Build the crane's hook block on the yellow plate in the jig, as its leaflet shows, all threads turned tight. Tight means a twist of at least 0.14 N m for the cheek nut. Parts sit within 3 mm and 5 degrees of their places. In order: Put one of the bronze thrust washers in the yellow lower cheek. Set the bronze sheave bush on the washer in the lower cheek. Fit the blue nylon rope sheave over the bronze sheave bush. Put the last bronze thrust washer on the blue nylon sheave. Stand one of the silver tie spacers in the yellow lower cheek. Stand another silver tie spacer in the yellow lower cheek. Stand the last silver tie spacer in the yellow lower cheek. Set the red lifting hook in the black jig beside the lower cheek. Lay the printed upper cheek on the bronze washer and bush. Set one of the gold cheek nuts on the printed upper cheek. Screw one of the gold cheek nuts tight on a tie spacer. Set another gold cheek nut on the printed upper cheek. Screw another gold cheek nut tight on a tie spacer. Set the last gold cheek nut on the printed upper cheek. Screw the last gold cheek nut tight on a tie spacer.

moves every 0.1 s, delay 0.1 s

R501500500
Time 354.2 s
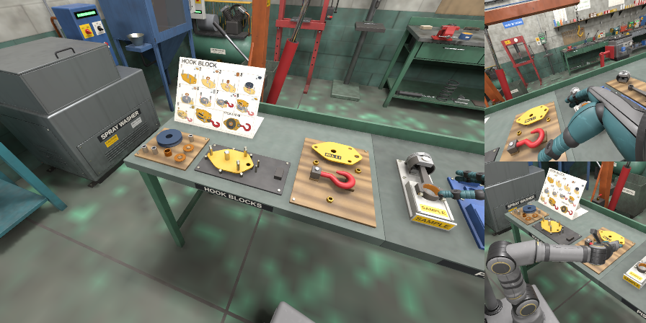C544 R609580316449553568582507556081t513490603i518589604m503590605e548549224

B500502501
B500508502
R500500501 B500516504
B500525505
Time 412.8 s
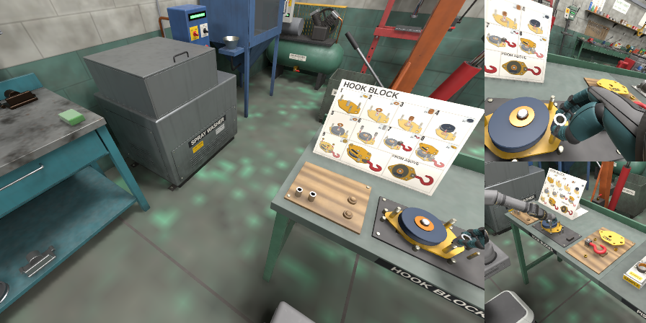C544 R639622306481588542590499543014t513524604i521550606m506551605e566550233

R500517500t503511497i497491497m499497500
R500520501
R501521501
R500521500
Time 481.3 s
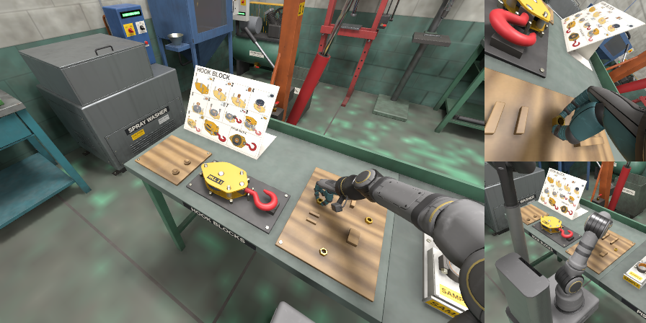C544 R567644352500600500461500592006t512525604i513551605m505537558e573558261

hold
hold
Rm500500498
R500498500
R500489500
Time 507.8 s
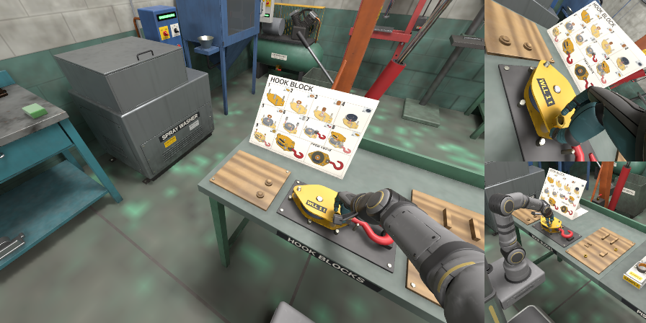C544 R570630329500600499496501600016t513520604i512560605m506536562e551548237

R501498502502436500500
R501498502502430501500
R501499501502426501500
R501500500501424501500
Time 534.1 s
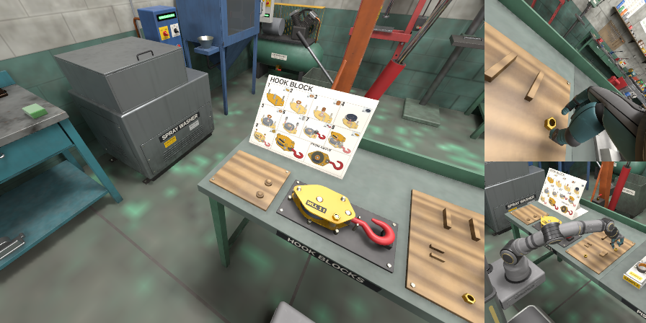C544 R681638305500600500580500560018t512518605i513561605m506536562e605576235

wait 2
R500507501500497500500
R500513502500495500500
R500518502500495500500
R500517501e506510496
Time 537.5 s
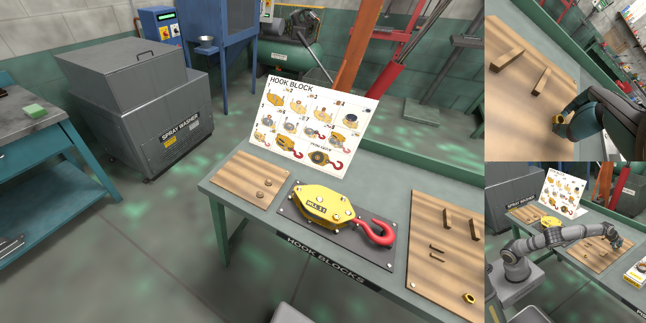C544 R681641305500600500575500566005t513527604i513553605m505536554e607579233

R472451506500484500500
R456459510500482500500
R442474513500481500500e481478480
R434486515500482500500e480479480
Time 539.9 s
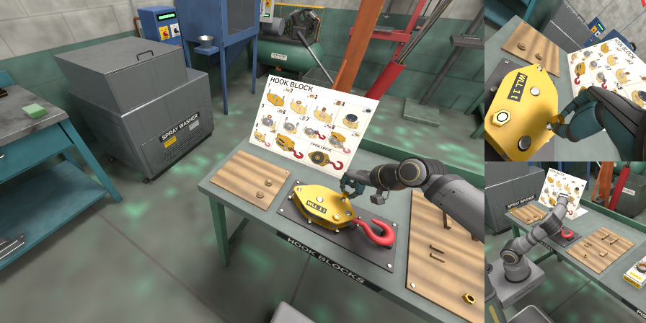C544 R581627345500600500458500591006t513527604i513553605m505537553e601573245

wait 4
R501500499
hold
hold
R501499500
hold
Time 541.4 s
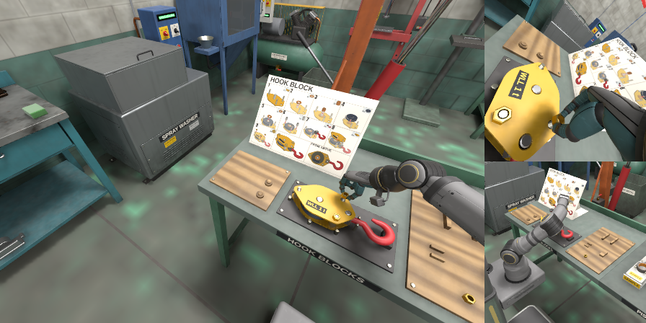C544 R582628345500600500458500591006t513527604i513553605m505537553e601573245

R501508500
hold
hold
R501501500
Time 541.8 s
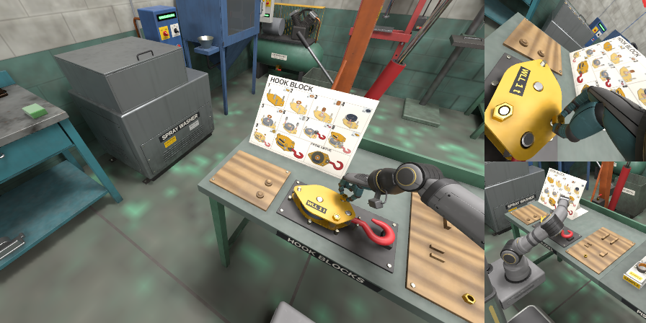C544 R582630346500600500458500591006t513527604i513553605m505537553e602574245

hold
hold
R500500500500513500500
R499500500500529500500e471468495
R498501500499548500500
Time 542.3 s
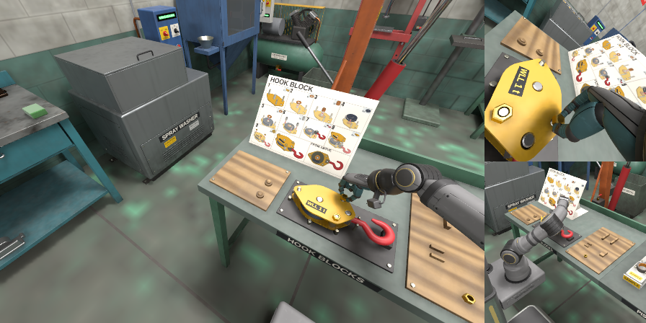C544 R582630346500600500468500595006t513527604i513553605m505537553e598570245

R498502500499560500500
R499502500499568500500
R500500500500572499500
R501497501502573499500
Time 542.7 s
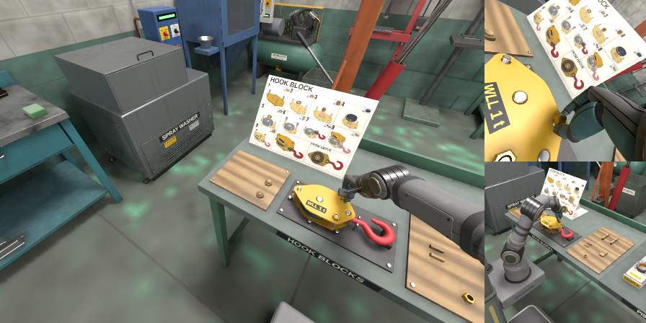C544 R581631346499600497537503593005t511527604i513553605m505537553e572553249

R502497500502574498500e478504531
R502497501502574498500
R502498501501574498500
R502498500500574498500
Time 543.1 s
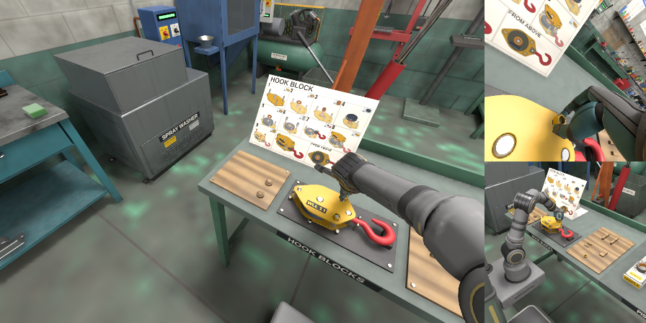C544 R582631346498600500593502536006t511526604i513552605m505537553e567556260

R501498500499574498500
R501499499498574499500
R501499499498572499500e499548553
R500499499498563499500
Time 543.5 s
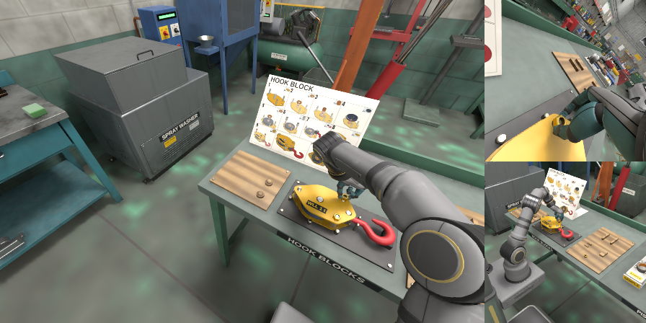C544 R582630346499600501590501456006t510526604i513552605m505537553e567568278

R500499499498551500500t505517494i502487495
R500499499499533500500
hold
hold
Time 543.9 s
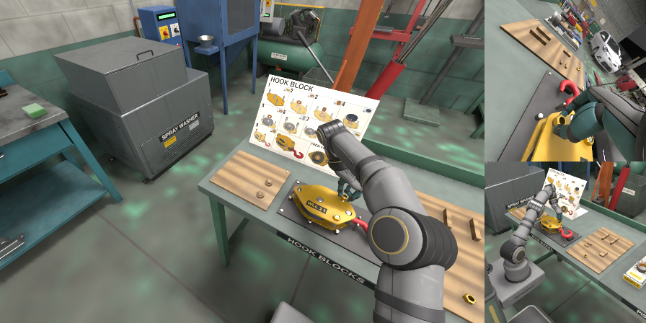C544 R581631345500600501561501421006t511527604i513553605m505537553e566578286

hold
hold
R500497499500499500500t504512496i502490497
R500496499500497500500t501504499i500496499e494495499
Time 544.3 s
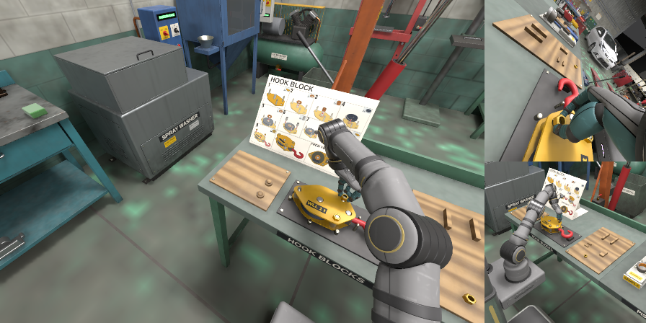C544 R581631345500600500560500420006t511526604i513553605m505537553e566579286

R500496500500492500500t500499500i500501500e492491496
R500495500500486500500i500501500
R500496499500476500500t500498500i500502500
R501496499500465500500t500498500i500502500
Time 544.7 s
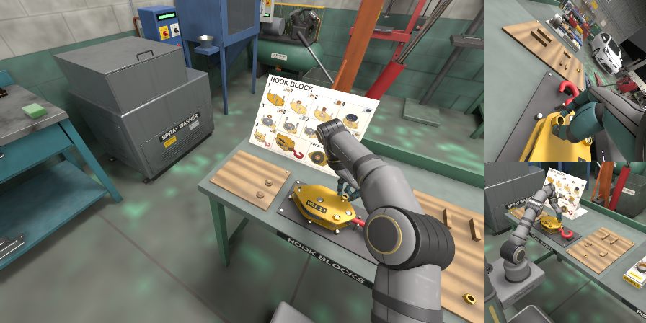C544 R581629346500600500570500429009t511525604i513555605m505537553e564575284

R501498499500450501500t500496500i500504500
R501498500500438500500i500503500
R501499500500429500500t500496500i500501500m500499503
R500499499500426500500t501497500m500500505
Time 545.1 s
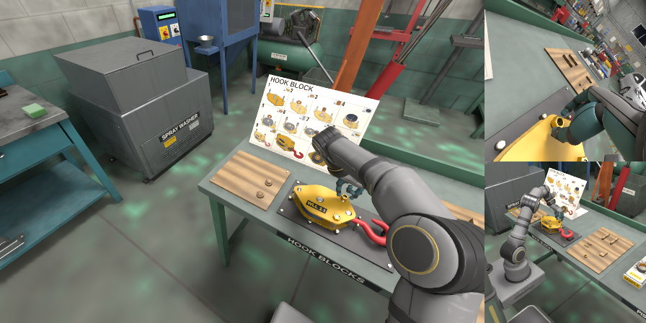C544 R582629346500600500599500484014t511521604i513559605m505537554e564562272

R500500499500425500500i500501500m500500505
R500500499500425500500t501499500i500501500m500500505e498474447
R500500499501429500500m500500504
R500500499501433501500m500499503
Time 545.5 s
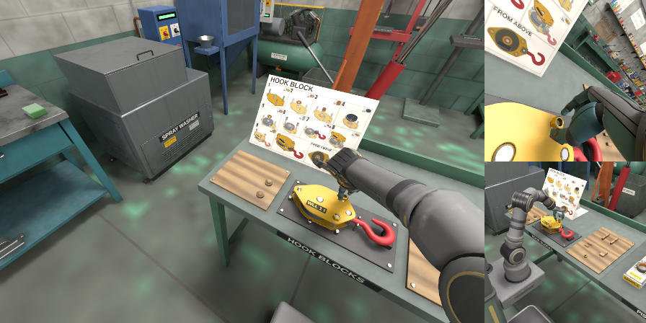C544 R581629346499600499578501562016t512519604i513560605m505537560e563553255

R500500500501436501500m500500502e517497474
R501500501501437500500
R502499501502436501500
R502496502502433501500
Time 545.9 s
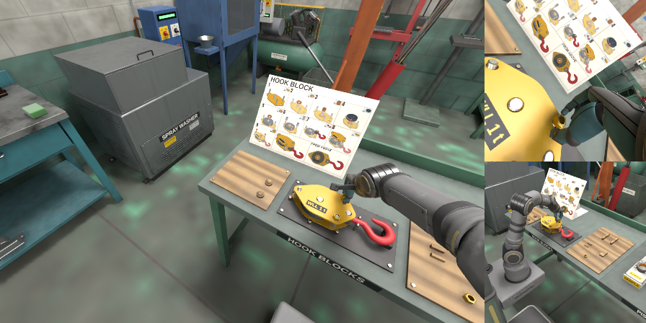C544 R581630345501600498518502598016t512519604i513560605m505536562e572553248

R502494502502429502500m500500501
R503493502502426502500
R503496501502425503500
R503499500501425503500
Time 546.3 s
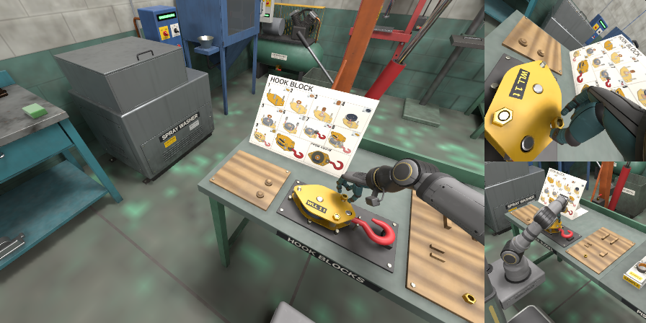C544 R581629346502600499450502587016t512519604i513560605m505536562e593565247

R502501500501425502500
R501503499500425501500
R500505499500427501500
R500505499499437500500
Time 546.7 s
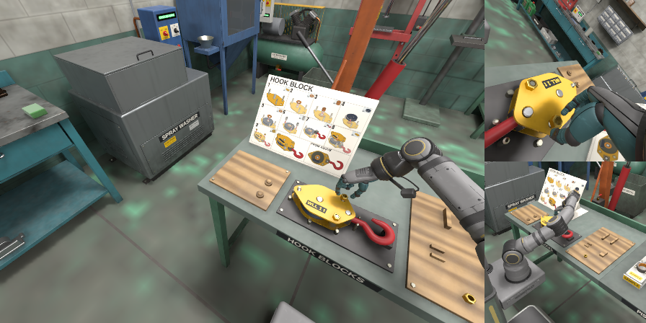C544 R581629346500600501401500510016t512519604i513560605m505536562e600589268

R499504499499451500500
R499502499499470500500
hold
hold
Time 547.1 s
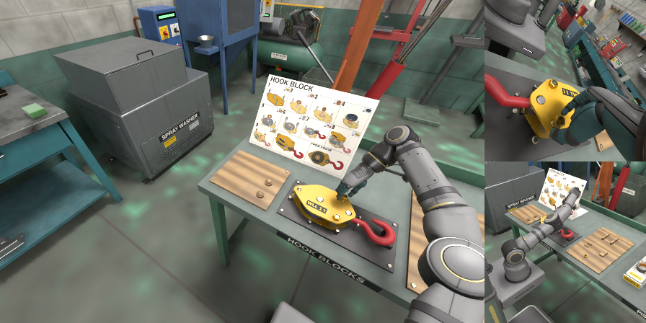C544 R581630345499600500406499467016t512519604i513560605m505536562e591594281

hold
hold
R500499500500501500500t501501500i500499500
R500499500501502500500t500505500i500495500
R500499500501505500500
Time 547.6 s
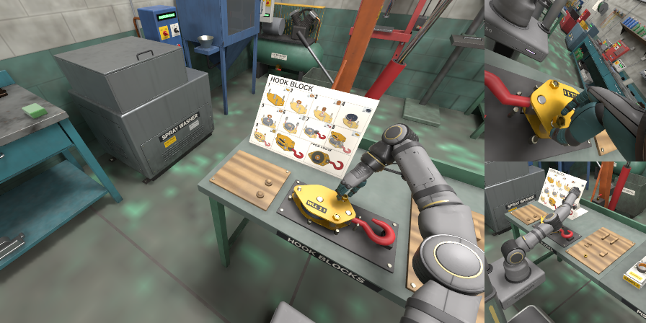C544 R581630346500600500406500467014t513520604i513558605m505536562e591594281

R500499500500509500500t500504500i500495500
R501499500500520500500t500504500i500495500
R501500500500533500500t500504500i500495500e527490467
R501499499500550500500t500499500i500498500
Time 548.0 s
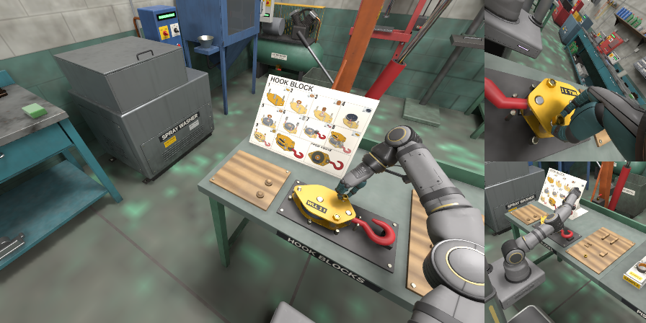C544 R581630346500600500401500485008t512525605i513554606m505536563e596592276

R501499499500563500500t501505499i501493498m500500499
R501499499500571500500t502511496i502487495m500500497
R501500499500575501500t502516495i503484494e503452435
R501500499501576501500m500500497
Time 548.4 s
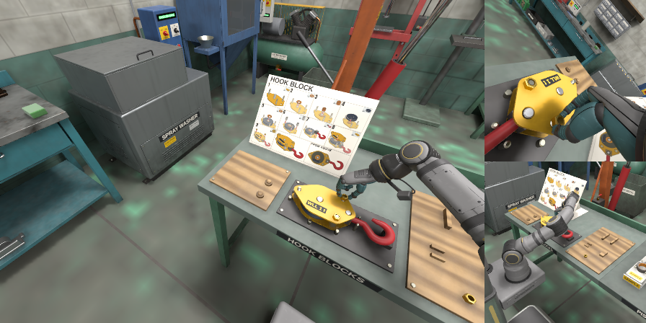C544 R581630346501600499416501555006t512526604i513552605m505536560e603581256

R500500499501577501500t502516495i503484494m500500497
R499501498500577501500i502484494
R499502498500576500500m500500497
R500502499500572500500t505516495
